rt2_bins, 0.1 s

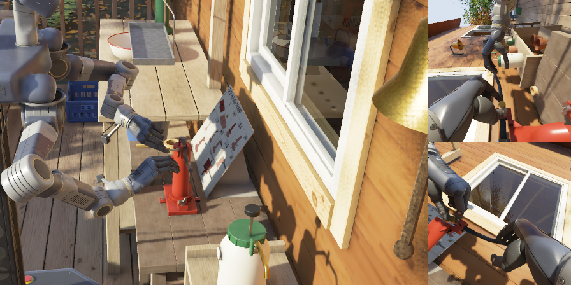R 438 -243 239, 87 33 -38, 35 13 93, 32, tips 15 23 124, 21 70 126, 4 70 125, -12 71 121, -27 73 109. L 439 -98 241, 83 -18 -52, 3 96 -28, 4, tips 16 -33 125, 16 -59 126, 7 -45 63, -10 -43 56, -22 -42 51. Base. Camera 243 -1718 1132, 19 86 -47, 98 -18 6

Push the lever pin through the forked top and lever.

0 128 128 128 128 128 128 168 128 128 128 128 128 128 128 128 128 128 128 128 128 128 128 130 128 128 128 128 128 255 128 128 128 128 128 128 128 128 128 128 128 128 128 128 128 128 128 128
